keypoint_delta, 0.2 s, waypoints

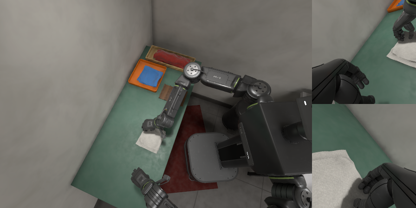R -51 967 234, 0 100 0, -100 0 6, 18, tips 12 24 104, 18 54 105, 4 54 105, -11 55 102, -23 57 92. L -69 836 -21, -1 100 0, 76 0 -65, 22, tips 13 -22 104, 18 -56 105, 3 -57 105, -10 -57 103, -23 -58 92. Base. Camera 1783, 0 92 39, 100 1 0

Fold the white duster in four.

R521502493505499499496499500t500500500i500500499m500500500r500500500l500500500 L500500500497500503504500498t500500500i500499500m500500500r500500500l499500501 B500500500
